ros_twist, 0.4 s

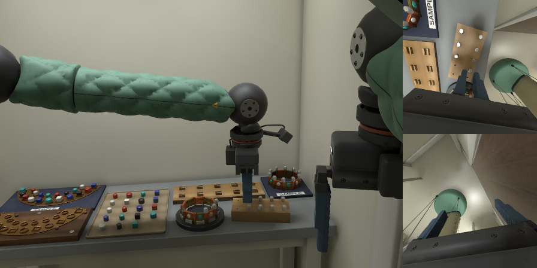R 354 -413 1017, 0 0 -100, 0 -100 0, 110. L 708 -217 882, 0 1 -100, -99 -14 0, 15. Base. Camera -13 -324 1256, 92 26 -30, 26 -96 -6

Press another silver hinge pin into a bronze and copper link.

right_twist: {linear: {x: -0.001, y: 0.002, z: 0.001}, angular: {x: 0.00, y: 0.00, z: 0.00}}
right_gripper: {position: 0.110}
left_twist: {linear: {x: 0.001, y: -0.005, z: -0.010}, angular: {x: -0.01, y: 0.01, z: -0.07}}
left_gripper: {position: 0.015}
cmd_vel: {linear: {x: 0.000, y: 0.000}, angular: {z: 0.000}}
